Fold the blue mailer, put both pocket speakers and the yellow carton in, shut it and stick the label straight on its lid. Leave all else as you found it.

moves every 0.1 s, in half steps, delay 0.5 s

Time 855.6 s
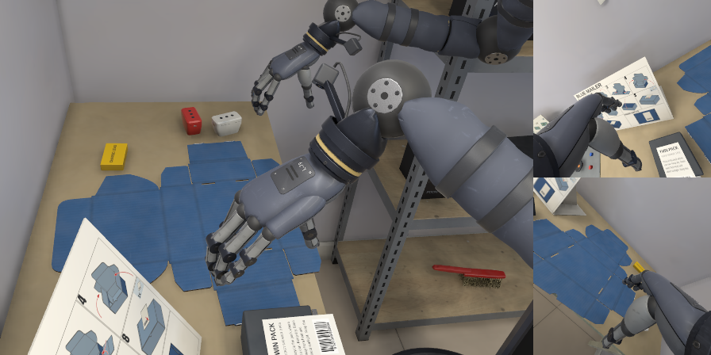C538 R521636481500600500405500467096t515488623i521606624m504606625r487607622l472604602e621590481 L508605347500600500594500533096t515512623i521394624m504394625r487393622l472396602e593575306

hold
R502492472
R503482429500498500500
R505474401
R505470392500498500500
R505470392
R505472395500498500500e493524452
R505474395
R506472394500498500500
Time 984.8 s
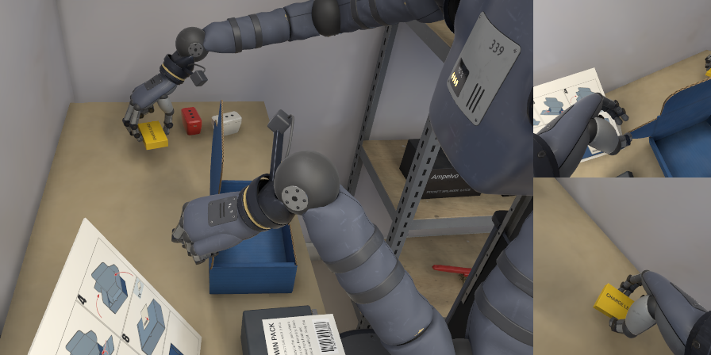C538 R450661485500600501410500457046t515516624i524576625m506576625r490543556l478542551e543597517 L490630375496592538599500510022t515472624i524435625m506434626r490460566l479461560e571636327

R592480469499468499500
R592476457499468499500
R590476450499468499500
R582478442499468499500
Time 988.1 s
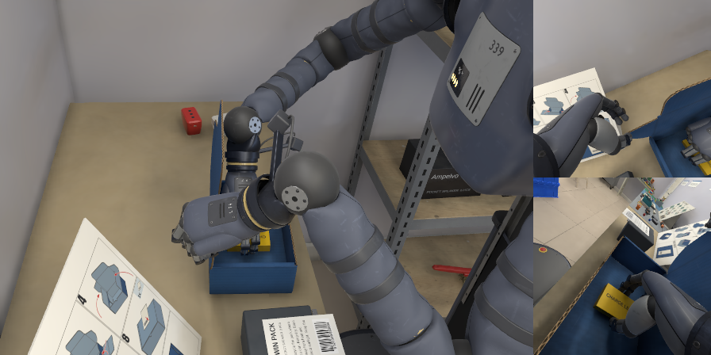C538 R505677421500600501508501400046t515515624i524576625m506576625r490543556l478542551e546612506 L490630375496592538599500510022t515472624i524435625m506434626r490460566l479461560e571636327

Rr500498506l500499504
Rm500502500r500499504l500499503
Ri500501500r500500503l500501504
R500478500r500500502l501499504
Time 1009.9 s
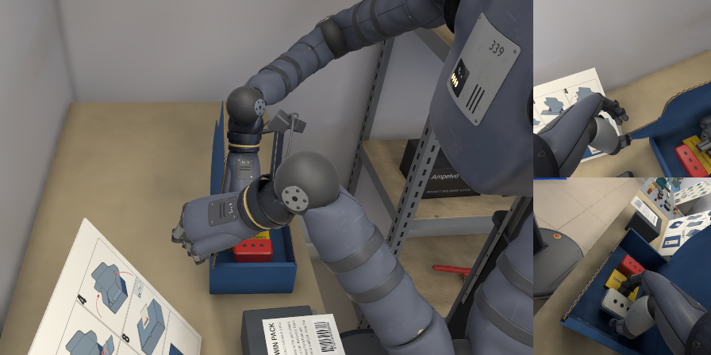C538 R504671433497598517507518402051t514514624i524579625m506579625r490540561l479539556e546607511 L490630375496592538599500510022t515472624i524435625m506434626r490460566l479461560e571636327

R511466502490530505500t500511500i500487500m500493500e525484529
R514476502488540507500t501504499i500496499m500497499r500500499e538486536
R520484502486544509500t501500500i500496500m500497500r499500500
R524486501485544510500t500502499i500497499m500497499
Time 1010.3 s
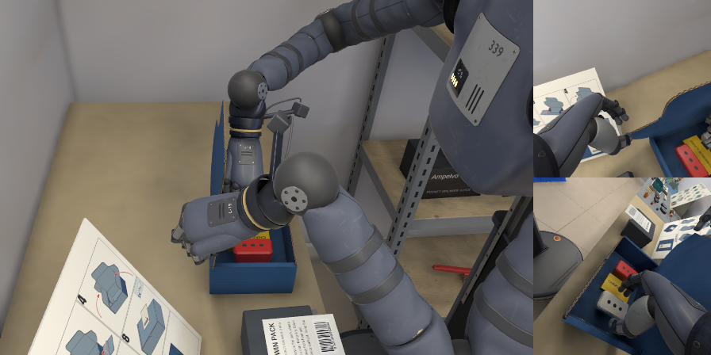C538 R504661433497598517506517402049t515515624i523580626m506578625r490540565l478539559e545604513 L490630375496592538599500510022t515472624i524435625m506434626r490460566l479461560e571636327

R525488499488544510500t501511497i499492498m500494498r500501498l500500498
R524492498488544510500t500501500i500498500m500499500r501500500l501500500
R524496498486544509500t500506499i500497499m500496499r500500499l501500499
R525498499486544509500t499495502i501503501m500502501r500500501l500500501
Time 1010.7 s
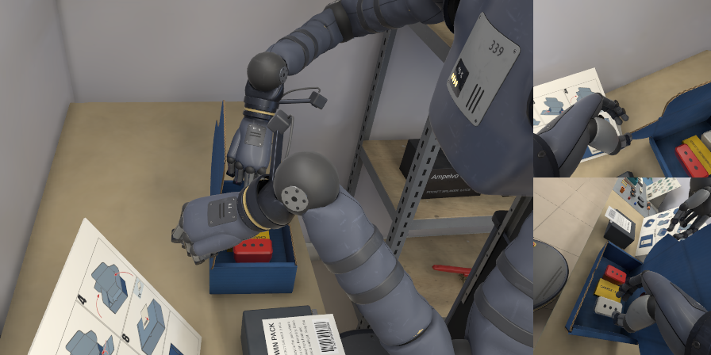C538 R507654433496599511481510402025t515527624i524567625m506568625r490540566l479539559e550601519 L490630375496592538599500510022t515472624i524435625m506434626r490460566l479461560e571636327

R524500498486544509500
R524502498486544512500r500500501
R524504498486544512500m500501501
R523504496488544510500
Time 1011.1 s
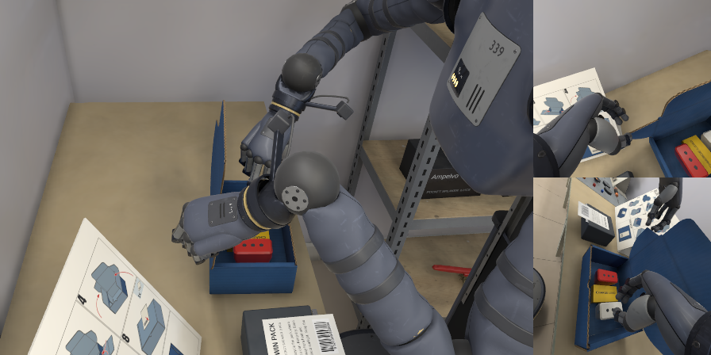C538 R512652433490599503450498413016t516532623i523563625m506564624r490540565l479539558e561602524 L490630375496592538599500510022t515472624i524435625m506434626r490460566l479461560e571636327

R523506496488544510500
R523510496488544510500
R524514498488544510500
R523514496488542510500
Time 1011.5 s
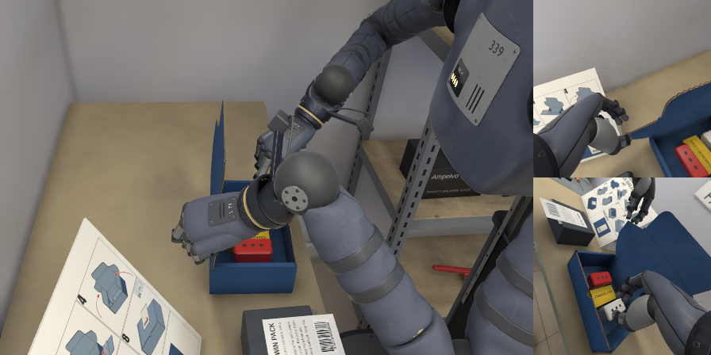C538 R517652432483598497426485435021t515529624i524565625m506565625r490540566l478539559e574607524 L490630375496592538599500510022t515472624i524435625m506434626r490460566l479461560e571636327

R501500499500500500500 B500500500
hold
hold
hold
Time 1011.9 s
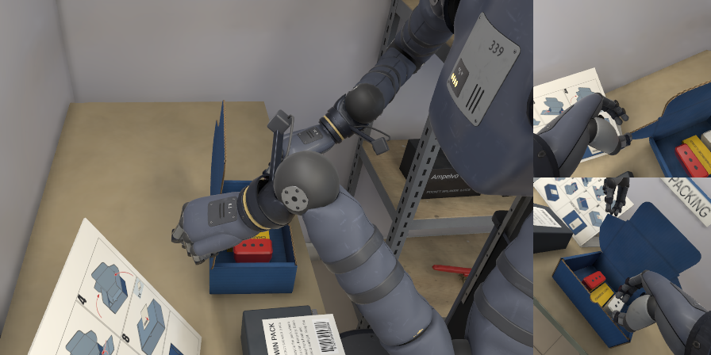C538 R522653432475596493410474464022t515528624i524565625m506565625r490540566l478539559e591617517 L490630375496592538599500510022t515472624i524435625m506434626r490460566l479461560e571636327

R503498500
hold
Re482492511
Re456480524
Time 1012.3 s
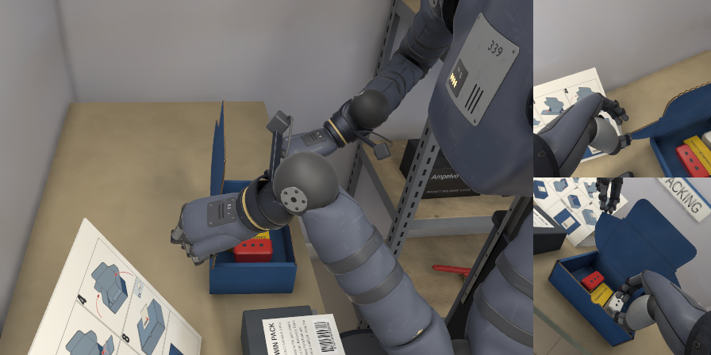C538 R522654431474596493409473467022t515528624i524565625m506565625r490540566l478539559e595619514 L490630375496592538599500510022t515472624i524435625m506434626r490460566l479461560e571636327

Re439474530
Re436472528
Re438472522
Re440470518
Re442470515
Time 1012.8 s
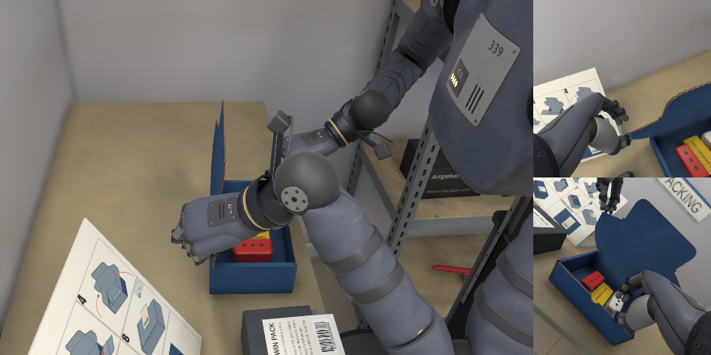C538 R522654431473596493409473467022t515528624i524565625m506565625r490540566l478539559e594619515 L490630375496592538599500510022t515472624i524435625m506434626r490460566l479461560e571636327

Re444472510
Re445472509
Re446472505
Re448472503
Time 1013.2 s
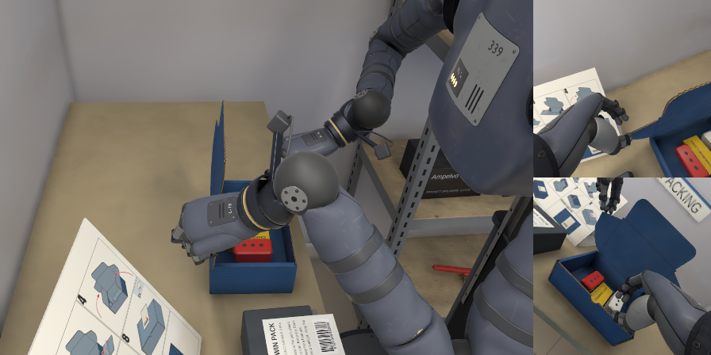C538 R522654431473596493410473467022t515528624i524565625m506565625r490540566l478539559e581613521 L490630375496592538599500510022t515472624i524435625m506434626r490460566l479461560e571636327

Re448472500
Re448472498
Re450472495
Re450472492
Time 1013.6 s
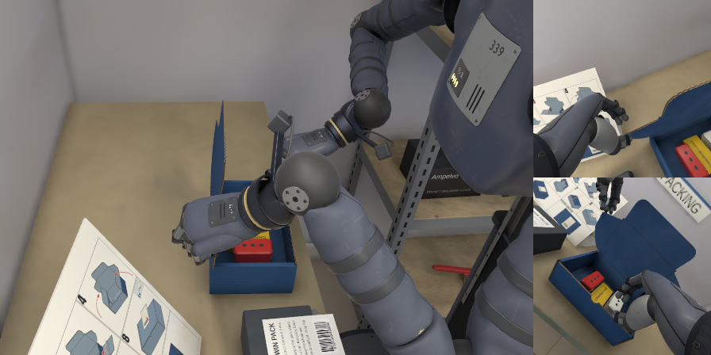C538 R522654431473596493410472467022t515528624i524565625m506565625r490540566l478539559e569607523 L490630375496592538599500510022t515472624i524435625m506434626r490460566l479461560e571636327

Re447470489
Re457474490
hold
hold
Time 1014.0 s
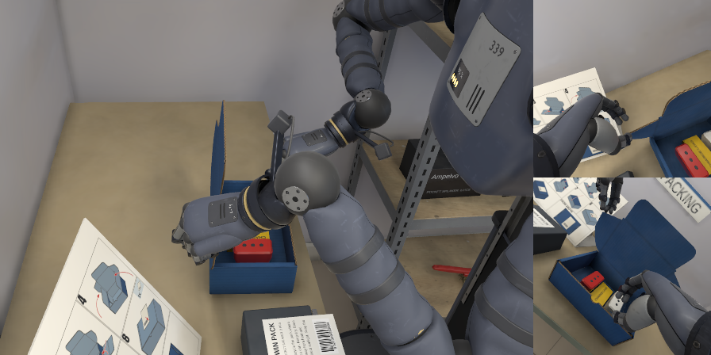C538 R522654431473596493410472467022t515528624i524565625m506565625r490540566l478539559e557601523 L490630375496592538599500510022t515472624i524435625m506434626r490460566l479461560e571636327

hold
hold
R501500499500502500500 L503500500500500503500
R508506497497512503500 L511498502499502513500
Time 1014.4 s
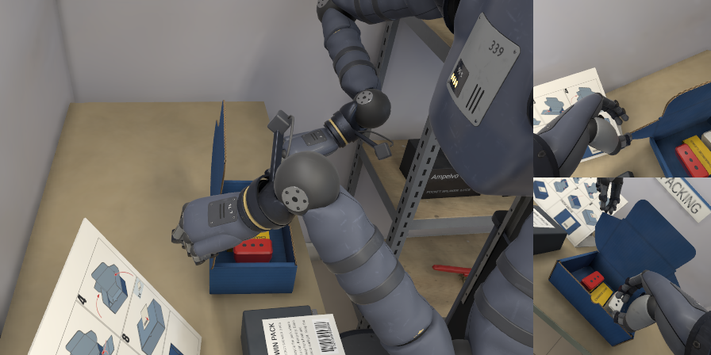C538 R522654431473596493410472467022t515528624i524565625m506565625r490540566l478539559e547595521 L490630375496592538599500510022t515472624i524435625m506434626r490460566l479461560e571636327

R515512498492522506500 L521500506496502521500
R511526500493518504500 L517514511498502517500
R503538500e500520486 L503532514
R494544500 L495542514499500501500
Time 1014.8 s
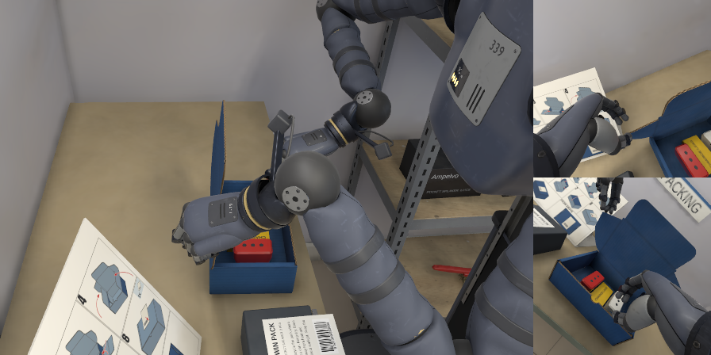C538 R522654432473596493409473467022t515528624i524565625m506565625r490540566l478539559e547595521 L490630375496592538599500510022t515472624i524435625m506434626r490460566l479461560e571636327

R490542499t500505500i500496500m500495500 L491540513t500496500i500504500m500505499
R496526499 L495526509
Rt500505500i500495500m500494500 Lt500496500i500504500m500505500
Rt500505500i500495500m500494500 Lt500496500i500505500m500504500
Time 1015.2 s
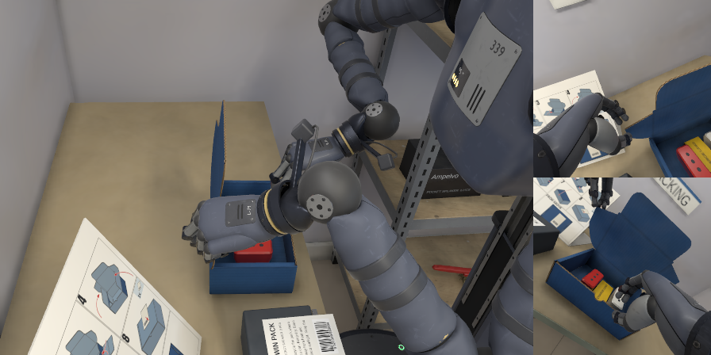C538 R524658431470595493407469479022t515528624i524565625m506565625r490540566l478539559e549601518 L493632376486592537599511509022t515472624i524435625m506434626r490460566l479461560e579637325

Rt500504500i500495500m500494500 Lm500504500
Rt500504500i500495500m500494500 Lt500497500i500505500m500505500
Rt500505500i500495500m500494500 Lt500497500i500505500m500505500
Rt500500499i500495500 Lt500496500i500505500m500505500
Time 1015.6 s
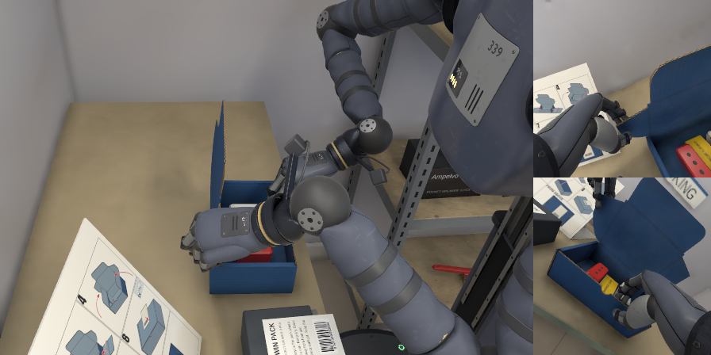C538 R523665431470595493407469479014t515532624i524562625m506561626r490540566l478539559e548603517 L491639378486592536599512509015t515468624i524438625m506439625r490460566l479461560e582638327

Rt500502499i500497500m500499499 Li500505500m500505500
Rt501513495i498495497m499495496r500500499l501500499 Lt500496500i500504500
Rt503525490i497490495m499490493r500500497l501500497 Lt500495498i499503498m500502498
Rt504532485i496486493m498486492 Lt502482493i498508496m500507495r500500498l500500498
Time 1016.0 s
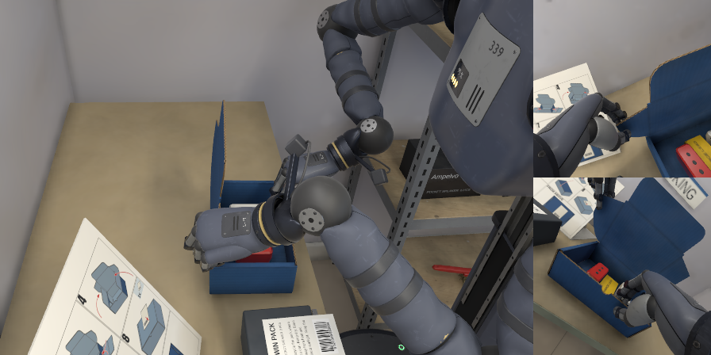C538 R523665431470595493407469479004t515536625i524556625m507554626r490540566l478539559e548603517 L491639378486592536599512509007t515465624i524443625m506444625r490460566l479461560e582638327

Rr500500497 Lt503472486i496512493m499512492r500500497
Rt503529486r500500497l500500498 Lt504470485i496514493m499514492l501500497
R500500500i497485493l501500498 L501498501501496499500r500500497
R500506500m496486492r500500497l501501498 L503496506504478493500i498515493r500500497l501499497e495504526
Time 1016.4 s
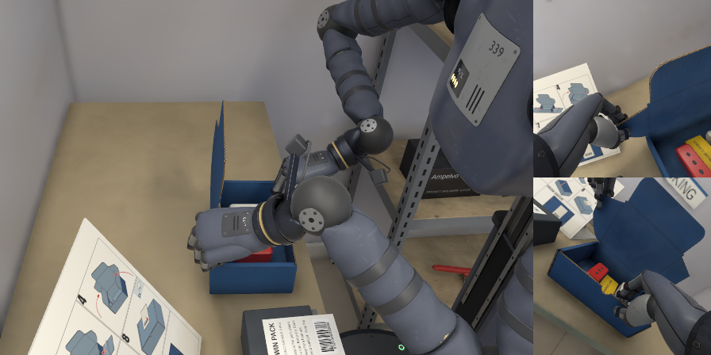C538 R523665431470595493407469479000t515538624i524553625m506551625r490540566l479539559e548603517 L491639378486592536599512509000t515463625i524448626m506448626r490460566l479461560e582638327

R500512500r500500497l500501498 L506496511507460484500t505472486e481504532
R501512501 L509496511508452480500r500500497l500500498e470500526
R501512501r500501497l500500498 L512498511508450480500i494512495m502514492r500500497l500500498e464498521
L516500512508450480500e464496518
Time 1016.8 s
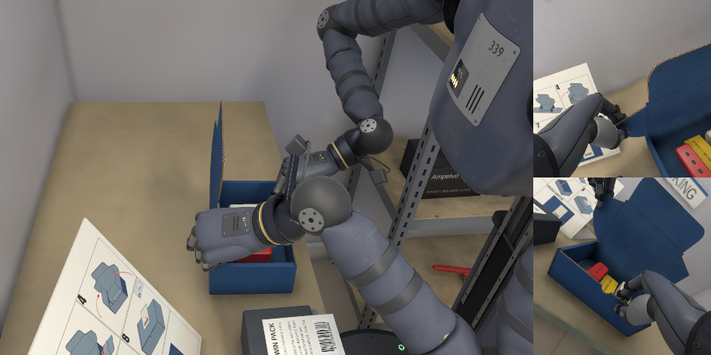C538 R523665431470595493407469479000t516540624i524554625m509551625r490540562l479540556e548603517 L491639378486592536599512509000t514460623i521448625m504448624r490460563l479461557e582638327

Rt502528486l500501498 L522502512508452480500t507470485m501516491r500499498l500499498e465496520
L525502515506456481500e477500536
Rr499501499 L526504516505460483500t510471486r500499498l500499498e490504548
L529506519504474487500
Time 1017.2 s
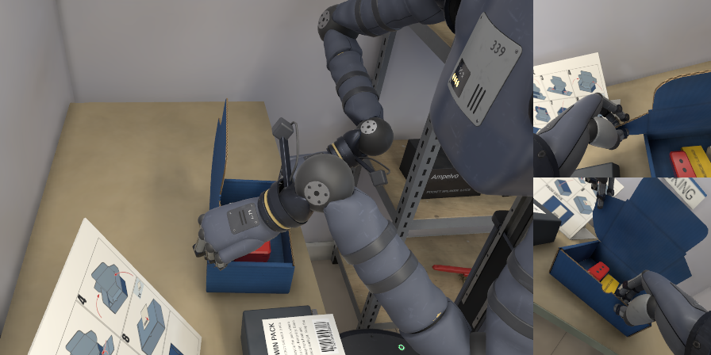C538 R523665431469595493407469479000t517540623i527553625m507551625r490540559l479541553e548603516 L493638380486592537593500537000t512461623i526451624m503447625r490460560l479460555e579639332

L533510520503488494500t508477490i499508496m498513493
Rr500502499 L535510521501502501500t502492497i500504498m499504498r500500501l500500501
L533512523499516510500t498500499i500501499m500499500
L522512529495528520500t497502500i499500500m499498500
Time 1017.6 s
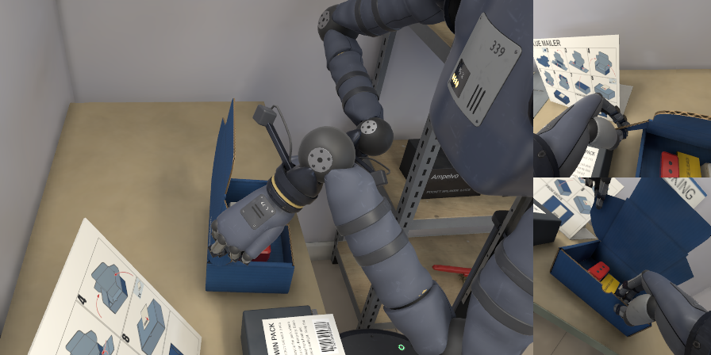C538 R523665431469595493407469479000t517540623i527553625m507551625r490541557l478541551e549603516 L497639382485592536574486566000t511461623i521451624m508447625r490459558l479459552e573638336

L512512534492538529500t497502500i499500499m500496500
Ri493484492 L503514538490544534500t498503500i499501499m500495500
L494514541487548540500t500510499i500492498m500488500r500501504l501502503e512486423
L486514542484552543500t500515499i502486499m500488500l500501503e496480422
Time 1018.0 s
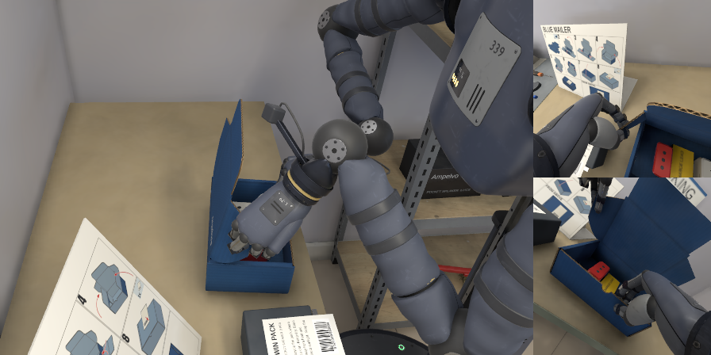C538 R523665431470595493407469479000t517540623i527554625m507551625r490542556l478542551e549603516 L504640385483592536569485571000t513462624i522447625m509446625r491459557l478459552e577639341

Rt501526487i495482491 L476516540480554545500t501514499i503485498m499488500e486476427
L466516537480550545500t502506500i503488498r500500502l500500502e477474440
L460518531480546542500t502499501i503493498r500500502e470476453
R504510501501500499500 L459518533480540536500i503496499m499499500l500500502e465482470
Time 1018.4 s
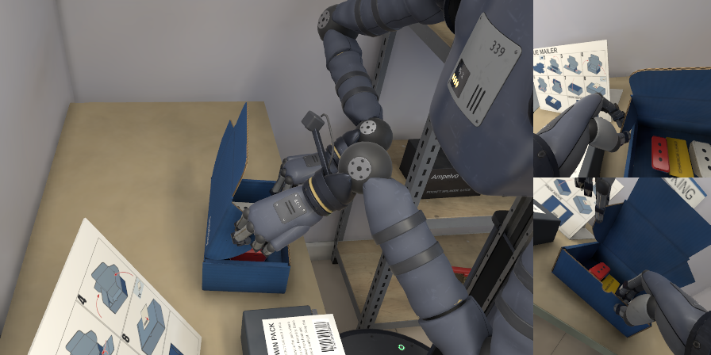C538 R522665431469595493407468479000t517541623i526555625m507551625r490543556l478542551e548603516 L505642391472589535586508550013t513469625i521439627m508441625r491459558l478459552e584639331

L461518532480534533500i503499500r499500502e464486486
L463518525484528526500i502500501r499500502l500500502
L465518514488520519500i501502502r500500502
Rt501525488i499482492 L472514507495512511500i499502502r500500502
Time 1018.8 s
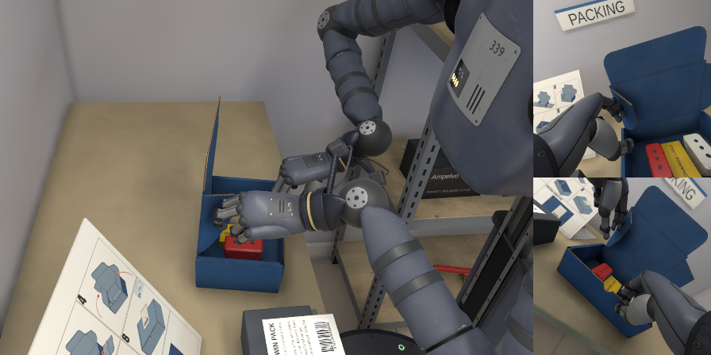C538 R522665431469595493407468479000t516541623i521555625m507551625r490543556l478542551e548603516 L499645399457583536590542513040t514482624i523424624m507428625r491460562l478460556e581634316

R506510503 L480510503499504504500i499503502
L489506500i498503501m500499501l501501501
Li499503500
hold
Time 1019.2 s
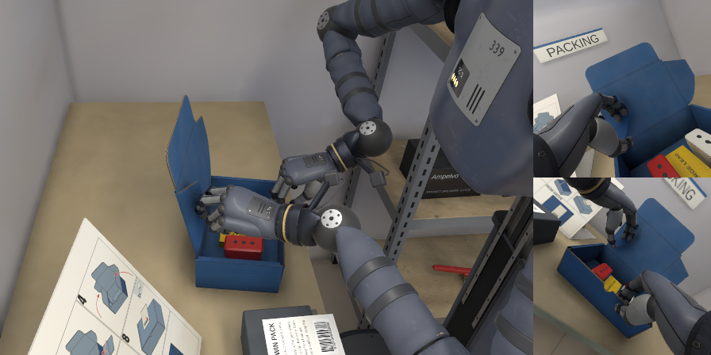C538 R522665431469595493408468479000t516542623i521555625m507551625r490543556l478542551e548604516 L490649404447577536579560486038t515479625i526423624m506429625r490460564l478460558e574631312

Rt500524488 Lm500499501
hold
Lm500498501
hold
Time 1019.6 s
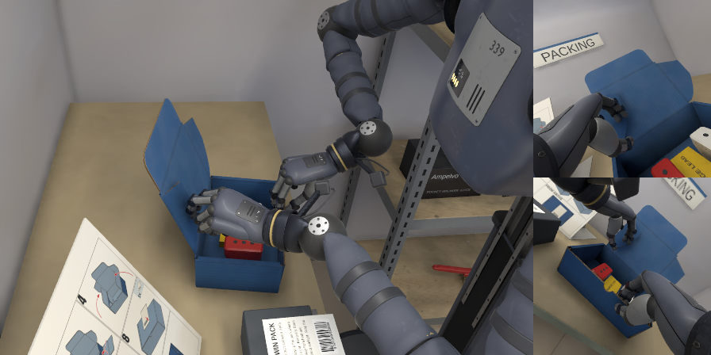C538 R522665431469595493408468479000t516542623i521555625m507551625r490543556l478542551e548604516 L487651405446576536576563482036t515479625i524427626m506429625r490460566l479461559e572631313

L503498497500500497500m500499500
Rt499524489 L526486486500500489500m500499500
L553472473498498479500
L564472461498498473500
L561480453499498469500e502464442
L550490443500498465500i499499500m500501500e498454435
L540496436500500462500
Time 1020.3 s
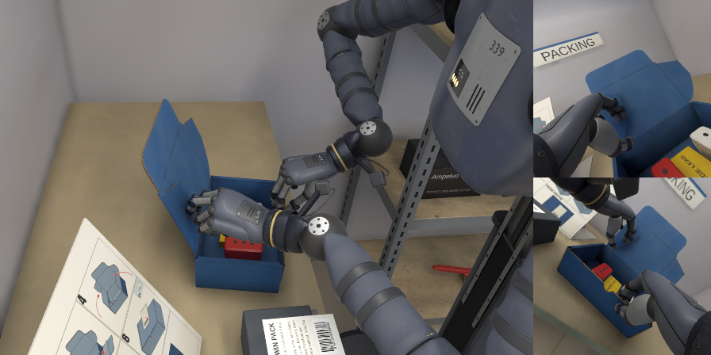C538 R522665431469595493408468479000t516542623i521555625m507551625r490543556l478542551e548604516 L487651404446576536576562483036t515479625i524428625m506428626r490460566l479461559e572631312

Rt498524488 L523498428503502462500
L505496428502500466500
L497498453501500479500
L498498485
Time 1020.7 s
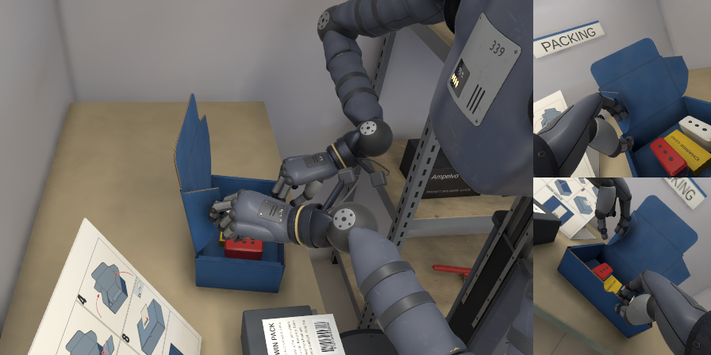C538 R523665431469595493408468479000t515541623i521555625m507551625r490543556l478542551e548604516 L499646397460585535586547483036t515479625i524429625m506427626r490460566l479461559e573625302

hold
L500500503500500500500
hold
Rt497523489i499481491
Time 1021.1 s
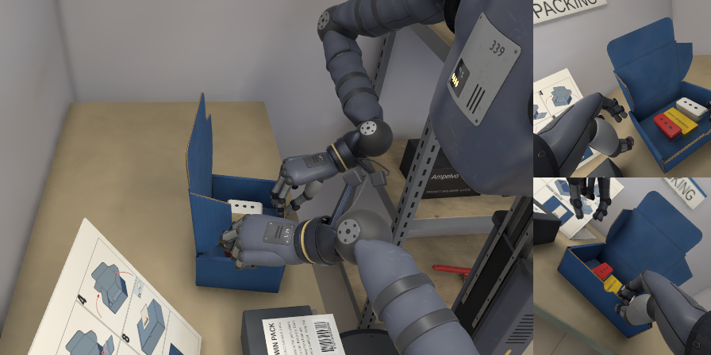C538 R522665431469595493408468479000t515541623i521555625m507551625r490543556l478542551e548604516 L506646382484592536596523484036t515479625i523428625m506428626r490460566l479461559e572612287

hold
hold
hold
R499502501501512499500i498482492
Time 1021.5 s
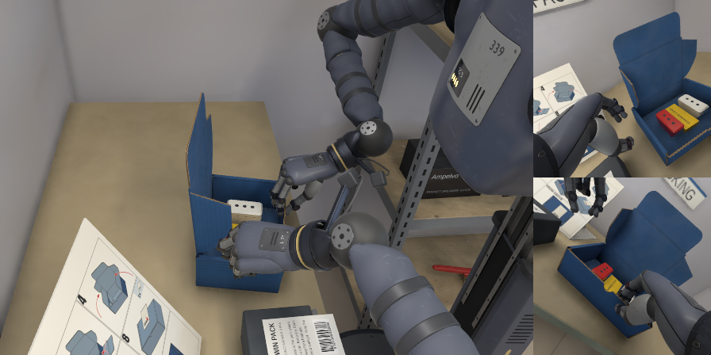C538 R522665431469595493408468479000t515541623i521555625m507551625r490543556l478542551e548604516 L506645380487592537597520484036t515479625i523428625m506428626r490460566l479461559e572610285

R494496500500520497500t497518492i499486494m499489494
R496496499500516497500t499506497i500496498m499496498
Rt501500500i500502500m500501500
Rt500499500i499504501m499502500
Rt500498500i500504501m500503500
Rt500497499i500505500m500504499
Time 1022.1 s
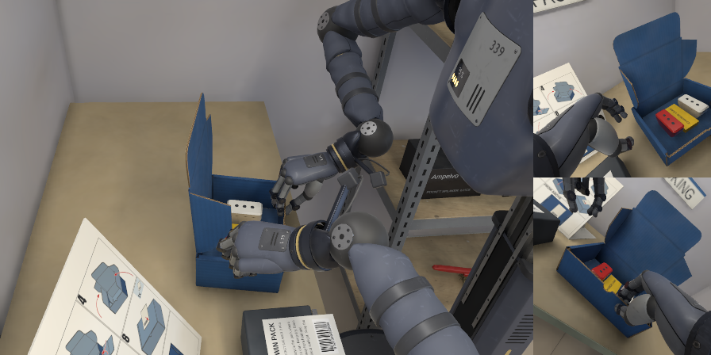C538 R522665431469595494407468482000t515541623i521555625m507551625r490543556l478542551e548605515 L506645380487592537597520484036t515479625i523428625m506428626r490460566l479461559e572610285

Rt500490500i501508500m499513500r500498504l500499504
Rt500492501m499511500l500499503
Ri501505500r500498507l501498506
Rt500498501i501502500m500502500l500499503
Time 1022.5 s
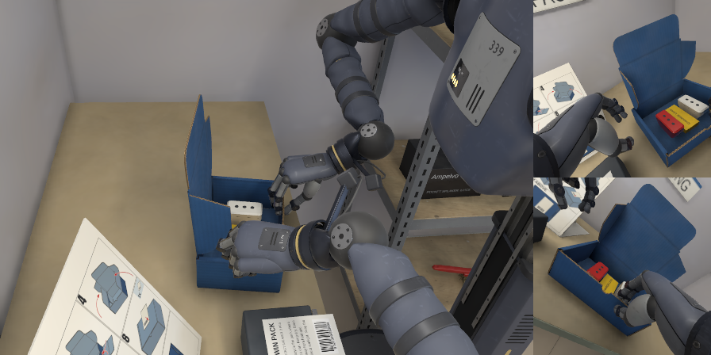C538 R522665431470595496405470489002t515538624i522556625m507553625r490543556l478542551e548607513 L506645380487592537597520484036t515479625i523428625m506428626r490460566l479461559e572610285

R500494500t500499500r500500504l500500503
R503470500r500500502l500500502e493492502
R502448507r500500502e492480512
R487450540494500495500r500500502e510444548
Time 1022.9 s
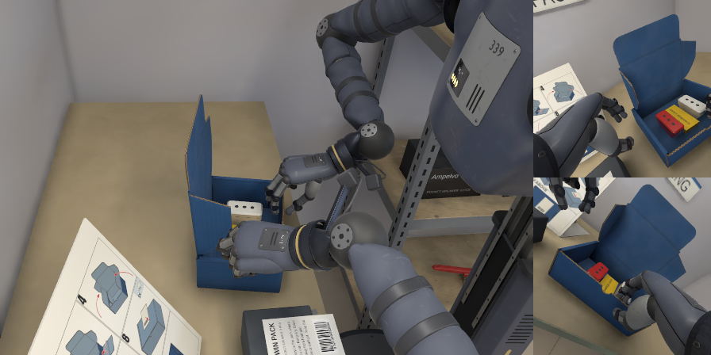C538 R522665431470595496405470489018t515531624i522564625m506564625r490541559l478541554e548607513 L506645380487592537597520484036t515479625i523428625m506428626r490460566l479461559e572610285

R469462575488502489500l501500501e535406582 L503500506t500495500i501504500m500505500
R459466588485504486500e551390589 L521502533490498505500t500494500m500506500
R458464584487504485500 L540506562483496509500i500505500
R456462576487502485500 L546508573479494511500t500499500i500501500m500501500e492574585
